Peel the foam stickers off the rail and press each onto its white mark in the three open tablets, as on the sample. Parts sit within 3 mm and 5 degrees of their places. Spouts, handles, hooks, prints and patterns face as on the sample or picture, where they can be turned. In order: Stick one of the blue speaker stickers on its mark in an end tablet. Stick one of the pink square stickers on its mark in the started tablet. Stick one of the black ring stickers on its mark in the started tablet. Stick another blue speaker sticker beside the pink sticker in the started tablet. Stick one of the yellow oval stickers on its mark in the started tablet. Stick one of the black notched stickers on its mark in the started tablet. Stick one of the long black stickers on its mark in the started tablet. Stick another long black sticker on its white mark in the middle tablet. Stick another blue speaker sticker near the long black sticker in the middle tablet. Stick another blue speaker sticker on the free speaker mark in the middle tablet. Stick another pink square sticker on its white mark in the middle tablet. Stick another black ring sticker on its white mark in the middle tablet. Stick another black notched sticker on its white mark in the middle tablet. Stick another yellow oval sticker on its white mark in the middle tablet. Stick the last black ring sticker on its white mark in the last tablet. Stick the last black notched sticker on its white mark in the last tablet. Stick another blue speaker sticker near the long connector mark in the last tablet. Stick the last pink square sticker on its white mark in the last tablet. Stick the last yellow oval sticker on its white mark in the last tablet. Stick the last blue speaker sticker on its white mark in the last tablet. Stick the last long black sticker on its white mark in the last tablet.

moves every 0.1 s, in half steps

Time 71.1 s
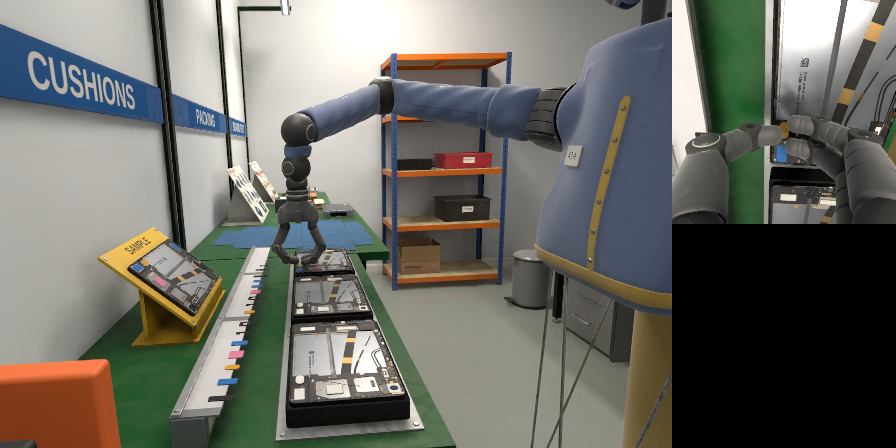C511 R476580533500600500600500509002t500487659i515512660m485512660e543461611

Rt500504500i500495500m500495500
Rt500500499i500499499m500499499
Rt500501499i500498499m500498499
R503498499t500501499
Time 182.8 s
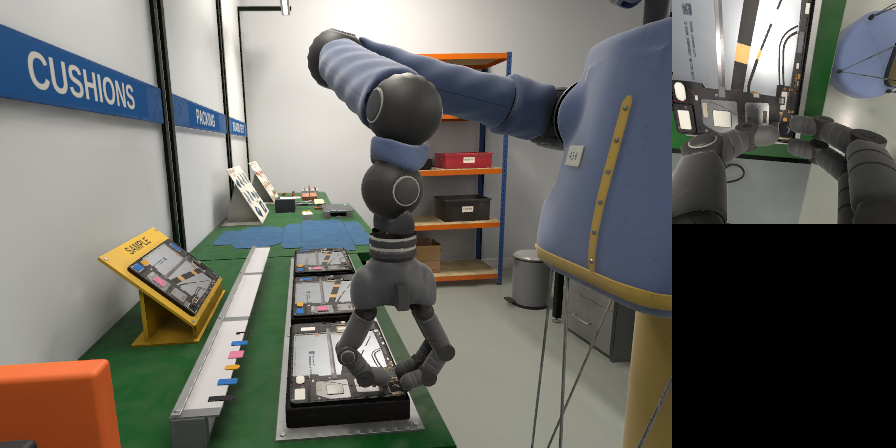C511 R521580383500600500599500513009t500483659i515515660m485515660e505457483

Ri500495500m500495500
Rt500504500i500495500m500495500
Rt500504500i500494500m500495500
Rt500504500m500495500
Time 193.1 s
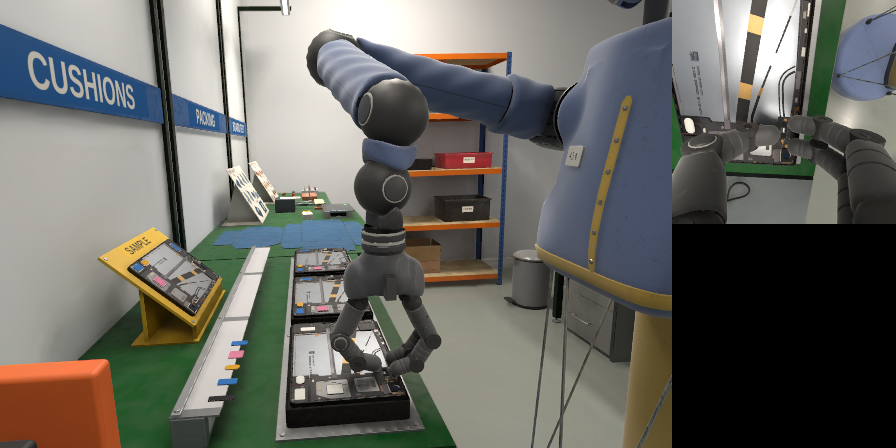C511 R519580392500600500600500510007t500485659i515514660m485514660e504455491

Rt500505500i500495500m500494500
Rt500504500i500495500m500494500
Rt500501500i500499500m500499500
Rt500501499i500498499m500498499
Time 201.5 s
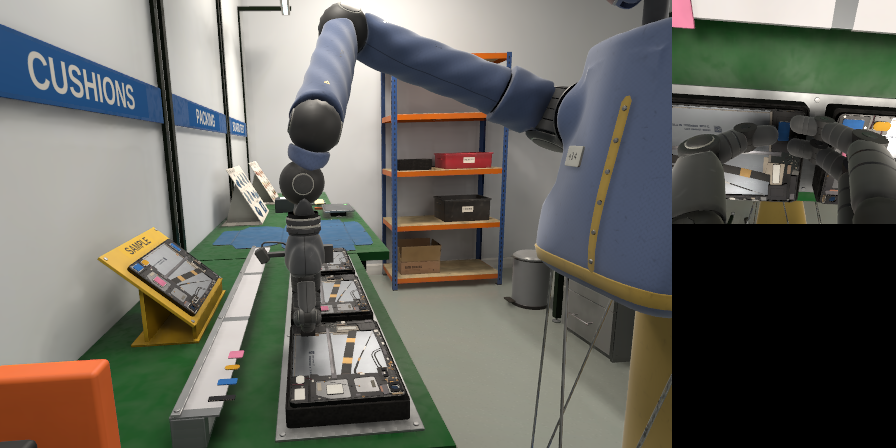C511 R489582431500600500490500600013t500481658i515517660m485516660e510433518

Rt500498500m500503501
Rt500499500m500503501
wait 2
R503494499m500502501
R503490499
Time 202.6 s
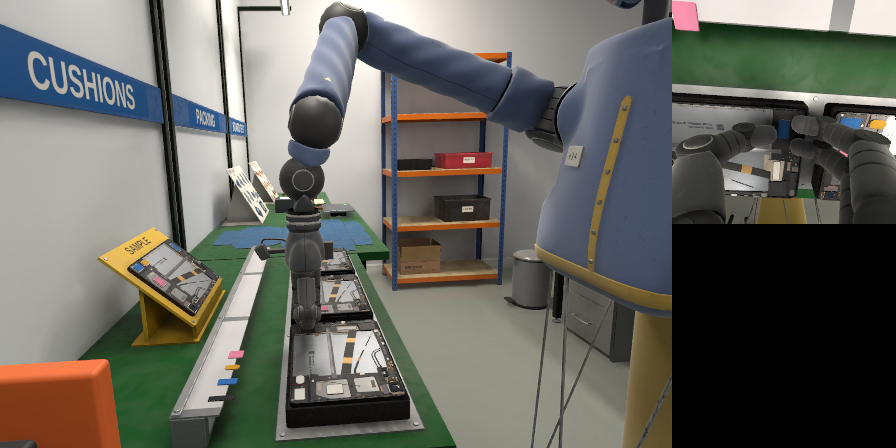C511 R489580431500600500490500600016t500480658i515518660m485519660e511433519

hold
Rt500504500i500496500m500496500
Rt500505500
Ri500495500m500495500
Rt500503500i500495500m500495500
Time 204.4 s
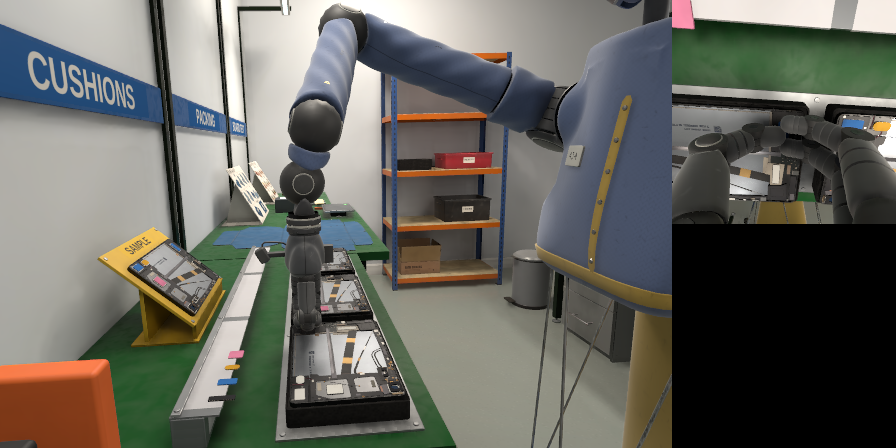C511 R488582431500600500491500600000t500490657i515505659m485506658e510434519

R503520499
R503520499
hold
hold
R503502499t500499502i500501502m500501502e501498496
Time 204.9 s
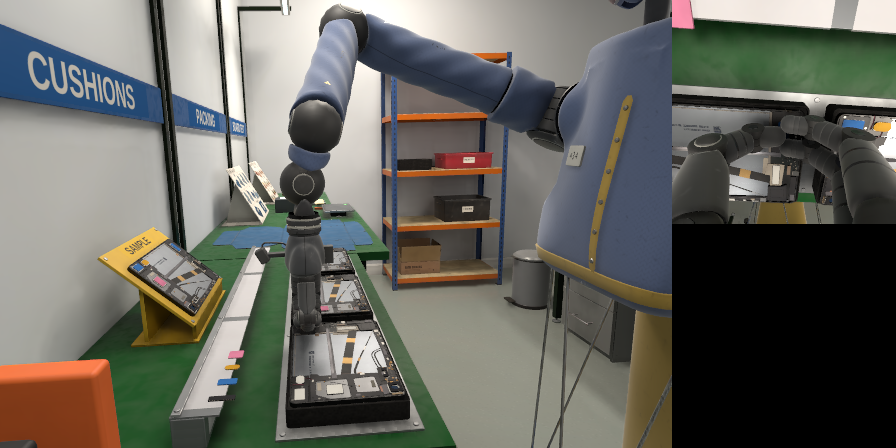C511 R488582431500600500491500600000t500490657i515505658m485506658e510434519

R501484498500502500500t500494502i500508502m500507502
R497474490500510500500t500488502i500515502m500515502
R491470484500524500500t500487501i500515501m500515501
R479476470500546500500t500492500i500510500
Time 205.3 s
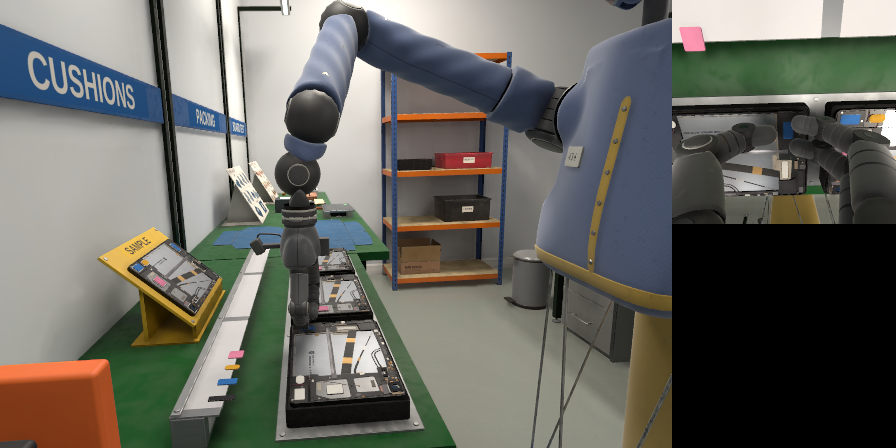C511 R486577429500600500505500600019t500478659i515520660m485520660e511432518

R466482456500568500500
R453486445500586500500t500499500e483536467
R447490438499596502500e480546458
R447492438499600502500e482548454
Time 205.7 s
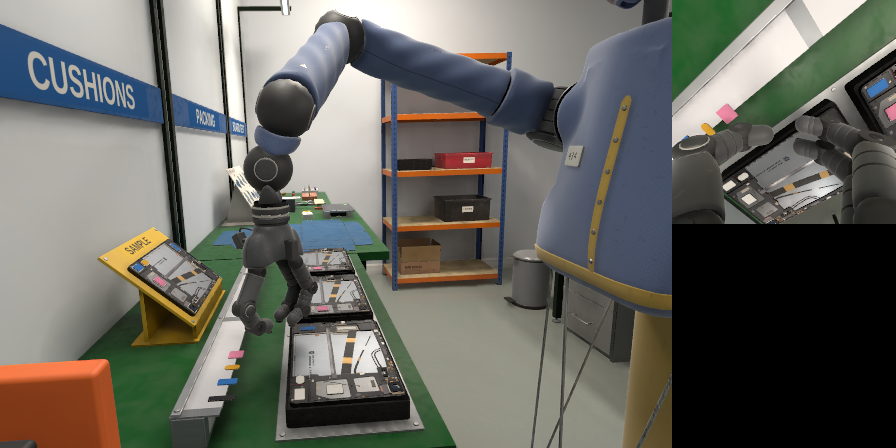C511 R475575416500600500567500575024t500476659i515522660m485522660e508439511

R449494439499598502500
R454496443499590504500
R461500452500578504500
R472502467501554503500
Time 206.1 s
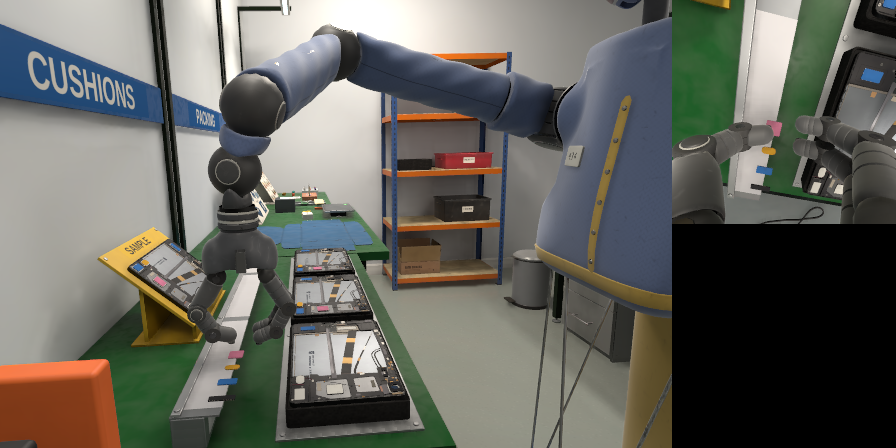C511 R465574405499600500598501519024t500476659i515522660m485522660e505449501

R485500479499532502500
R495500491499514502500
R499498497499504502500
hold
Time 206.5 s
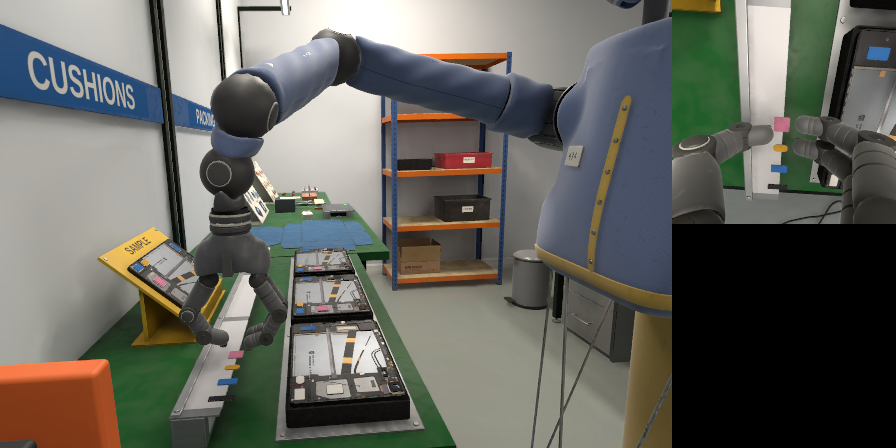C511 R463575404498600500600502509024t500476659i515522660m485522660e504452499

hold
R501508498
R498516499
R497518501
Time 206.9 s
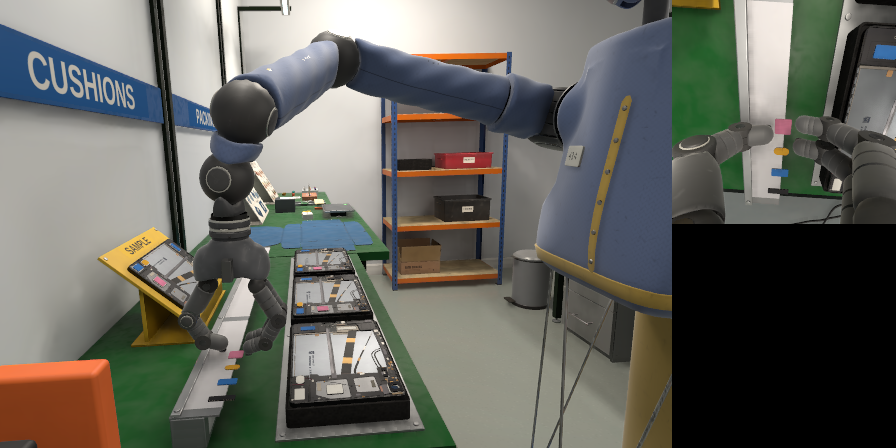C511 R463577404498600500600502509024t500476659i515522660m485522660e504453498

R498516499
R500512500
R503506499
hold
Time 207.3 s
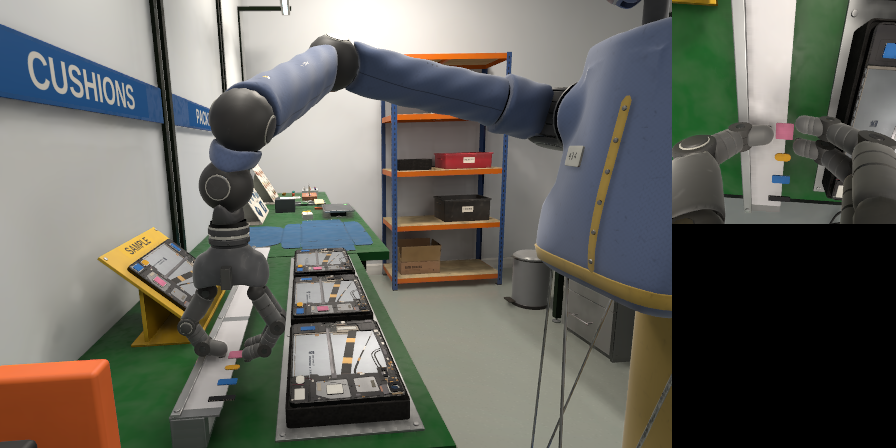C511 R462580404498600500600502509024t500476658i515522660m485522660e503455498

hold
Rt500505500i500495500m500495500
hold
Ri500495500m500495500
Rt500501500i500499499m500499499
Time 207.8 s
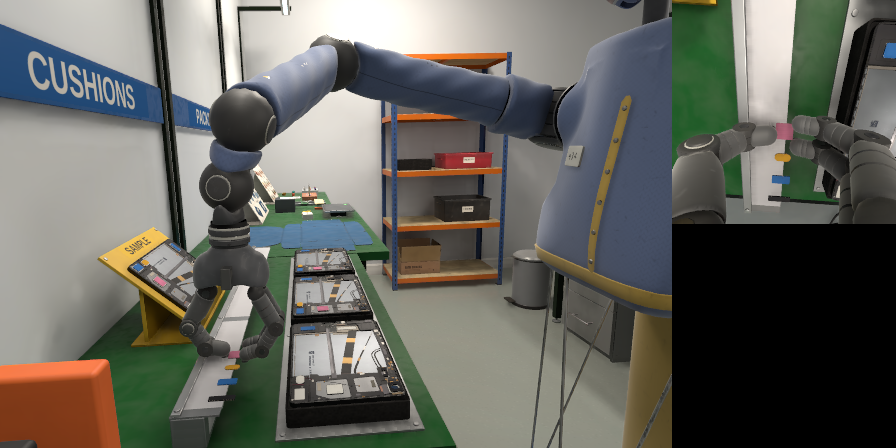C511 R462580404498600500600502509015t500481658i515518660m485518660e503455498

Rt500501500i500499499m500498499
Rt500502499i500499499
hold
Ri500498500
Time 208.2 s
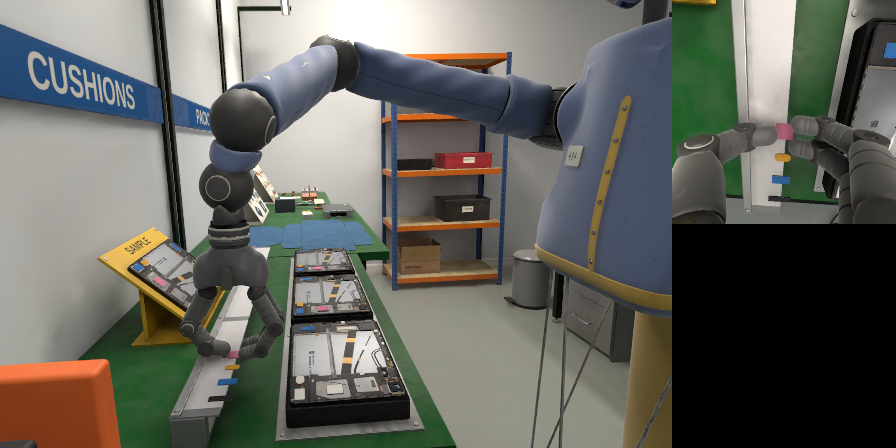C511 R462580404498600500600502509013t500481657i515517659m485517660e503455498

hold
Rt500502500
Rm500498500
hold
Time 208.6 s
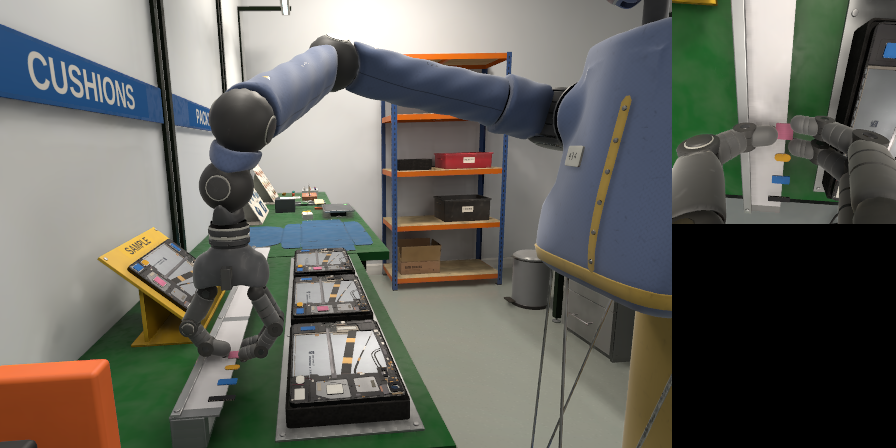C511 R462580404498600500600502509013t500481658i515517660m485516660e503455498

Rm500498499
Rt500503499i500498499
hold
hold
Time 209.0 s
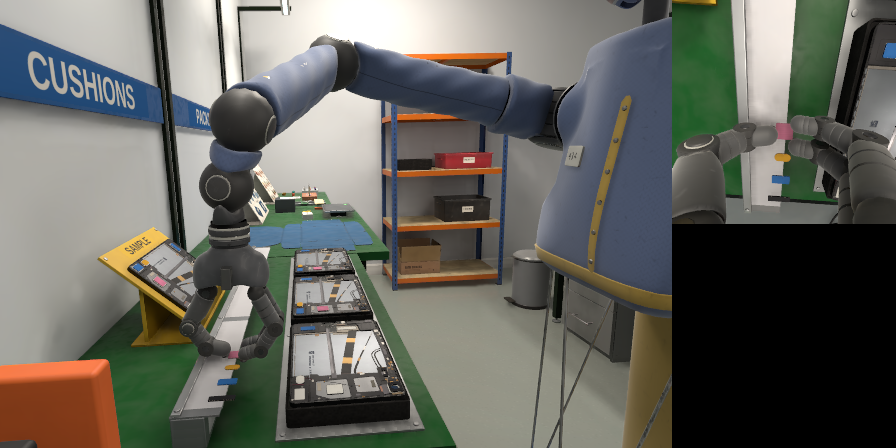C511 R462580404498600500600502509013t500481658i515517660m485516660e503455498

hold
hold
hold
Rm500498499
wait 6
Rt500499500i500501500m500502500
Rt500496501i500505500m500505500
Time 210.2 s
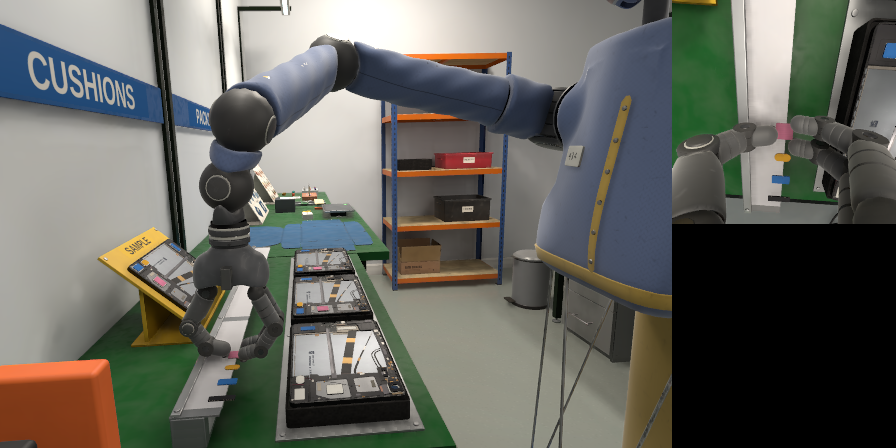C511 R462580404498600500600502509013t500481658i515517660m485516660e503455498

Rt500495501i500506500m500506500
R503498499t500495501i500507501
Rt500495501
Ri500504501
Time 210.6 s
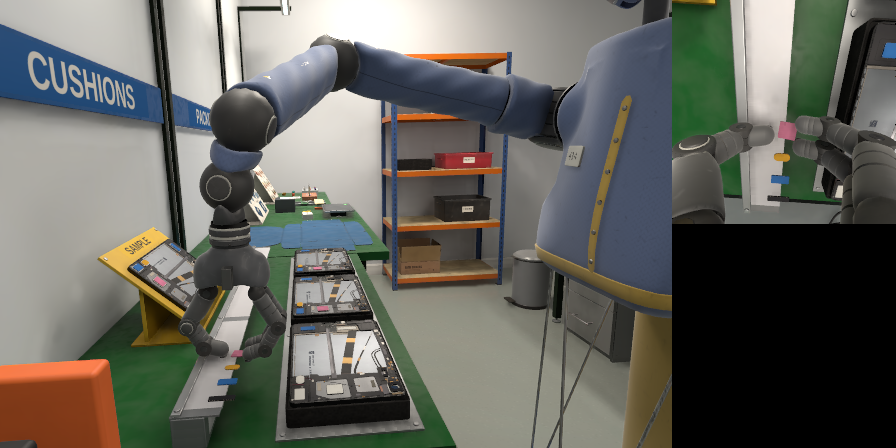C511 R463580404498600500600502509023t500477658i515523660m485522660e503455498

Rt500497502
Ri500501501
hold
R501496498i500498500
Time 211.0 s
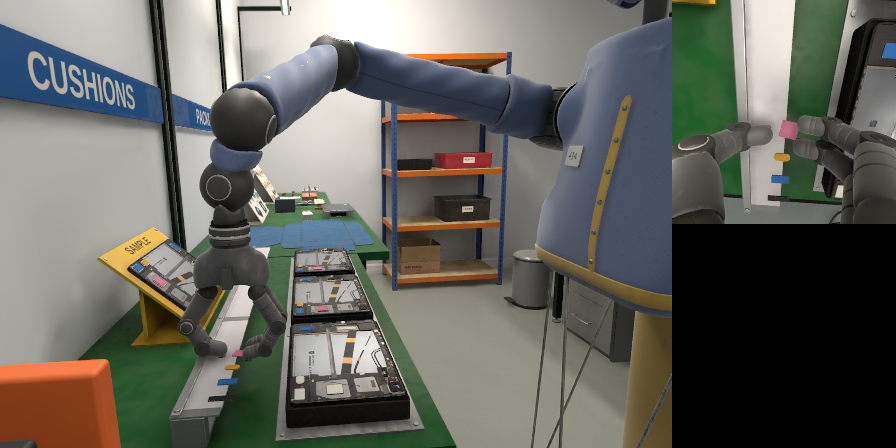C511 R463579404498600500600502509026t500475658i515524661m485522660e503455498

R501494498
R503494499t500500501
R503494499t500501499i500498499
Rt500502499
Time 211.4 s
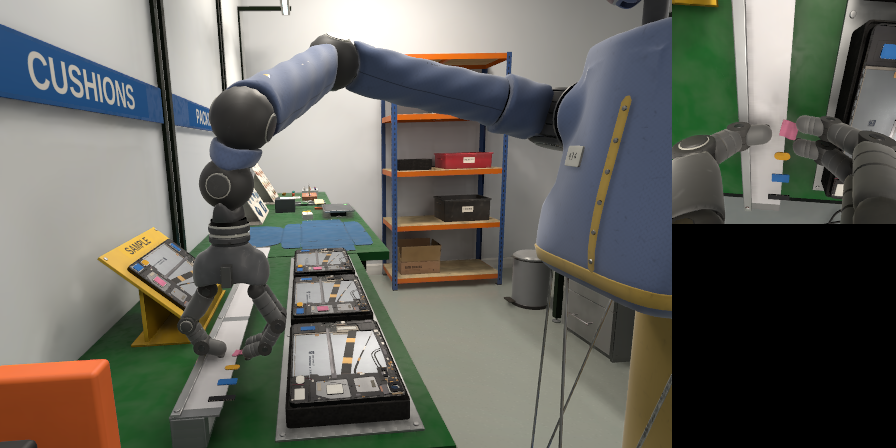C511 R462579404498600500600502509026t500474659i515523661m485522660e503455499

hold
hold
hold
R503500499
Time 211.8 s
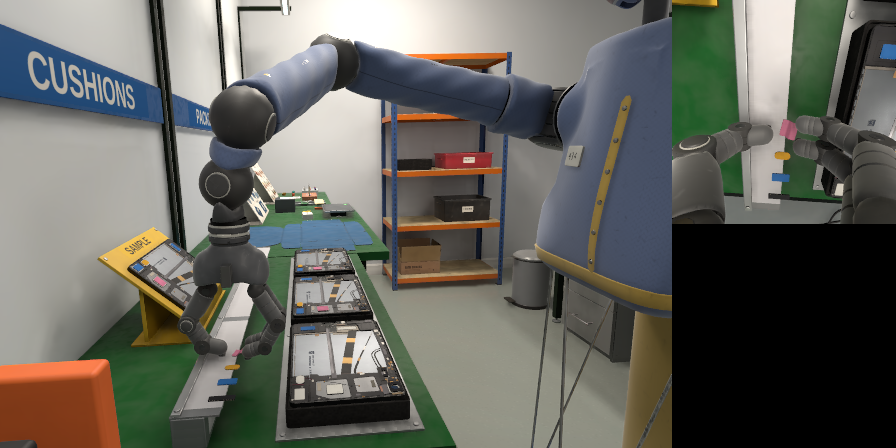C511 R462579404498600500600502509024t500476659i515523660m485522660e503455499

hold
R501500498
R501500498
R501500498
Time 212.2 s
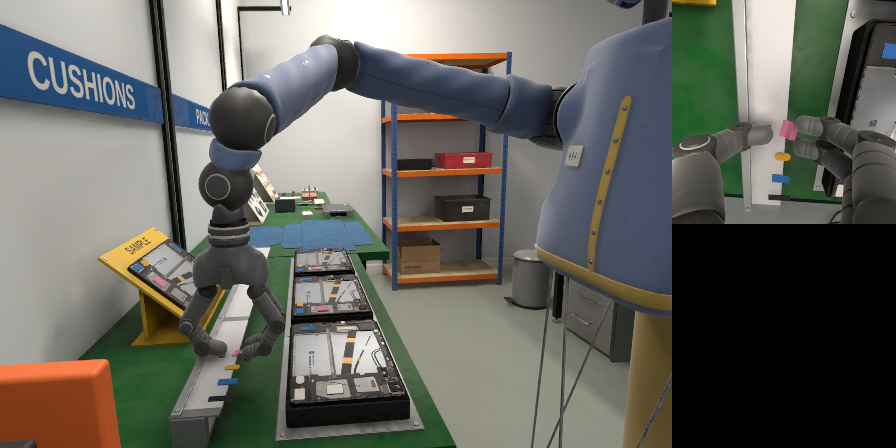C511 R462579404498600500600502509024t500476659i515523660m485522660e503455498

R499498497
hold
hold
R503498499
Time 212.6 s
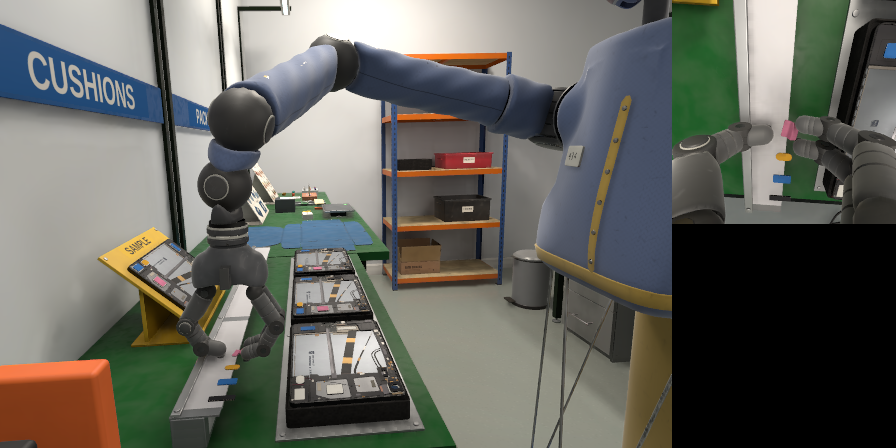C511 R462579404498600500600502509024t500476659i515523660m485522660e503455498

hold
hold
hold
R502498501500502500500
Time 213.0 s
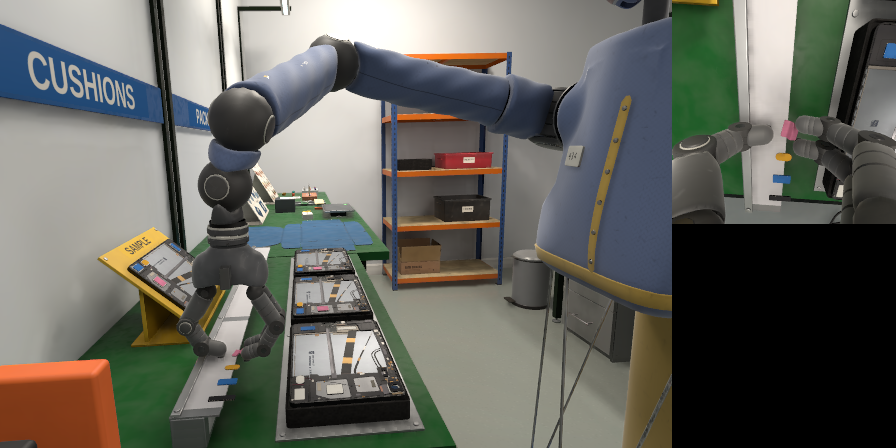C511 R462579404498600500600502509024t500476659i515523660m485522660e503455498

R502498501500506500500e500500494
R502498501502512501500e500502494
R502498501500516500500
R502498501500518500500
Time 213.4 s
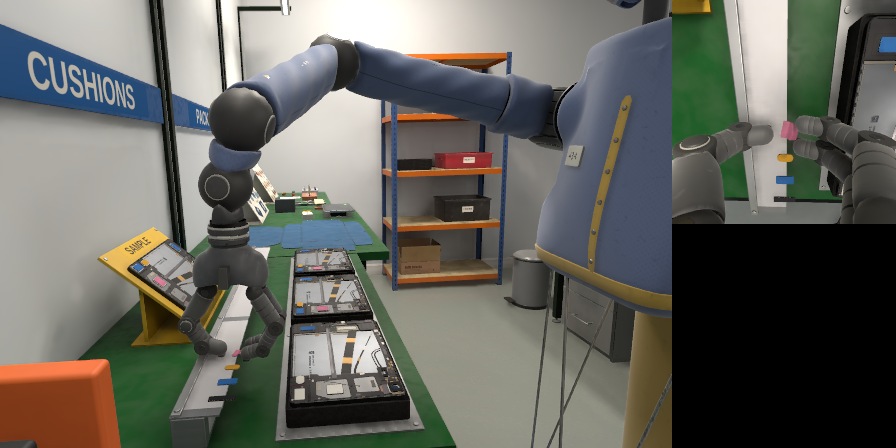C511 R462579404498600500600502501024t500476658i515523660m485522660e503455499

R501498503500518500500
R502498501500514500500
R503498499500508500500
Ri500499499
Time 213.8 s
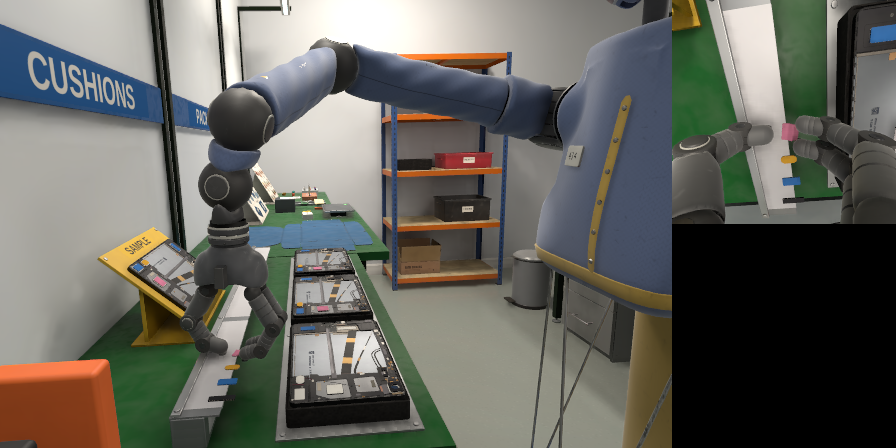C511 R462579405498600500600502491024t500476658i515523660m485522660e503457499

hold
hold
Ri500499500
hold
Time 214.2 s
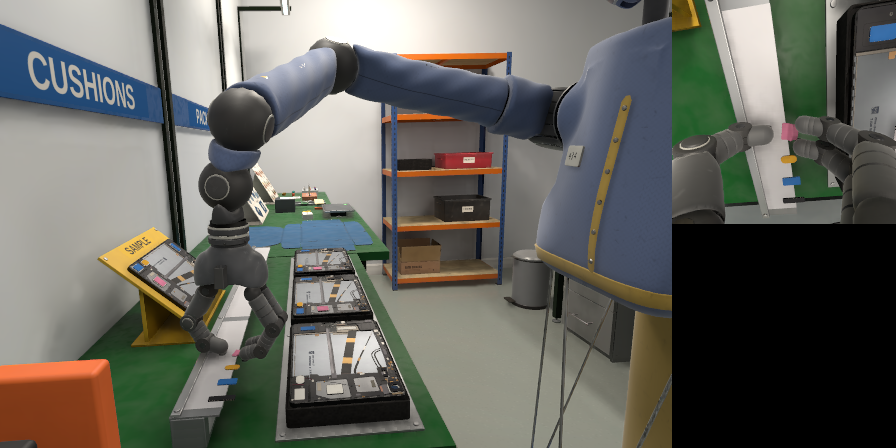C511 R462579405498600500600502491023t500476658i515522659m485522660e503457499

Rt500501500m500499500
R503498499
R504498500t500502500
Rm500499500
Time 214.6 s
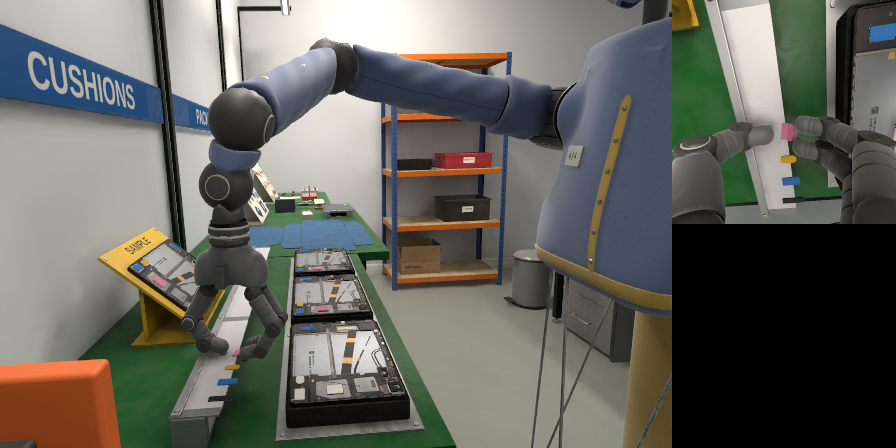C511 R462579405498600500600502491022t500477658i515522660m485521660e503457500

Ri500499500
Rm500499500
Ri500499500
hold
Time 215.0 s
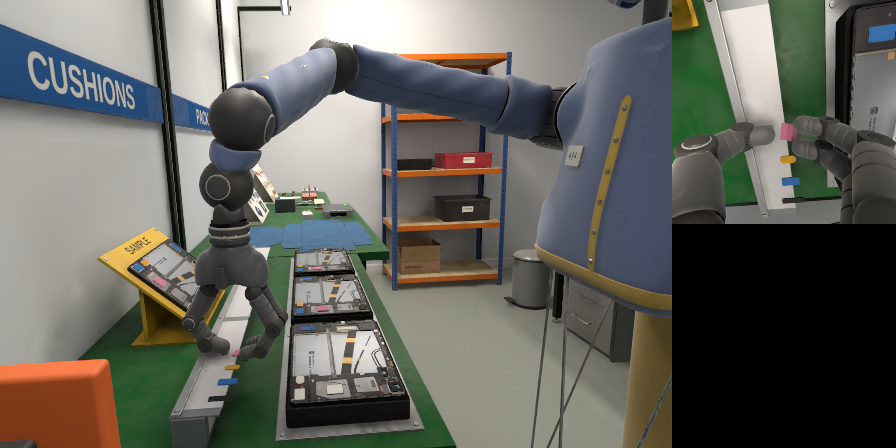C511 R462579405498600500600502491020t500478658i515521660m485521660e503457500

hold
R503498497t500502500i500497500m500498500
R505498498t500501500i500499500m500499500
R505500498i500499500m500499500
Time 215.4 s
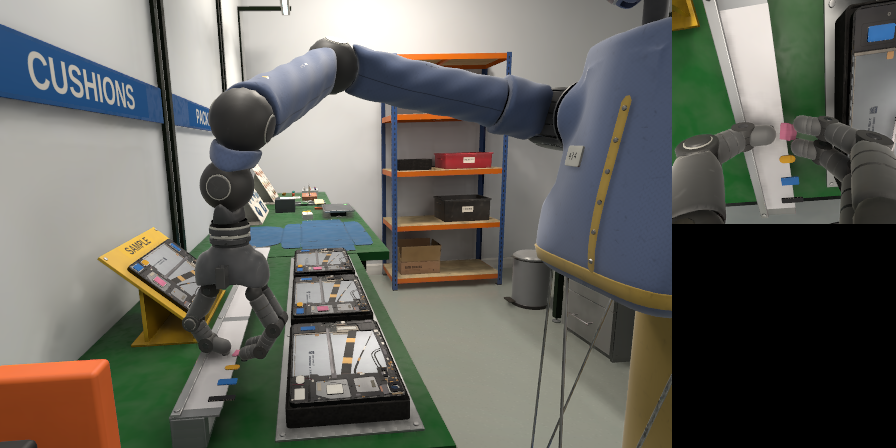C511 R463579405498600500600502491018t500479658i515520660m485520660e503457500

R503502499t500501500i500499500m500499500
hold
Rt500501500
hold
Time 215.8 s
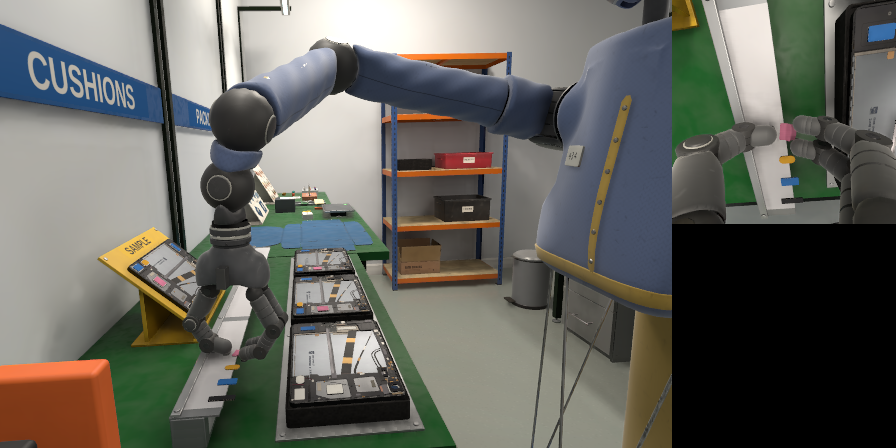C511 R463580405498600500600502491017t500480658i515520660m485519660e503457500

Rt500501500m500499500
Rt500500501i500499500m500500501
Rt500499501
R505500498t500501500i500498499m500499499
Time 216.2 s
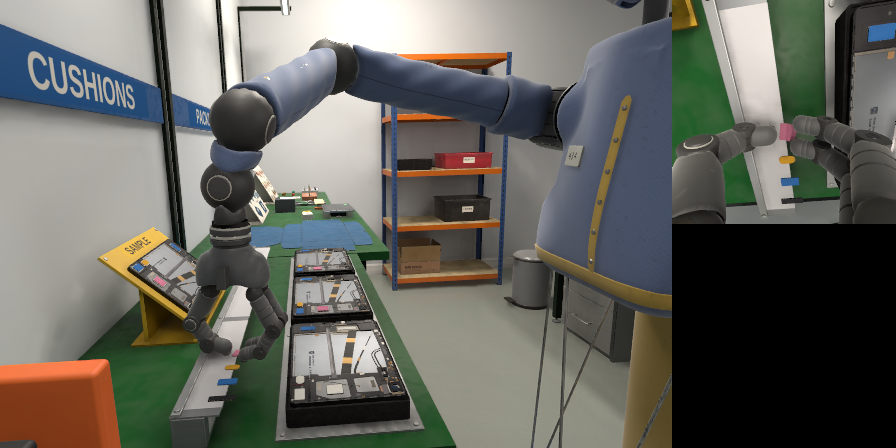C511 R463580405498600500600502491016t500480658i515519660m485519660e503457500

R508500497t500502500i500497499m500497499
R507500498
R507500498
Rt500501500
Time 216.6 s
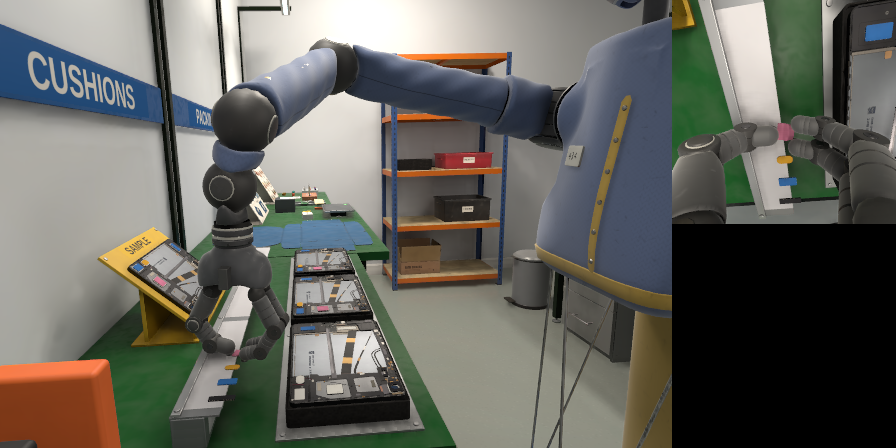C511 R464580404498600500600502491012t500482657i515517659m485516659e503457500

Rt500501500i500498500m500499500
hold
Rt500502500m500499500
Rm500499500
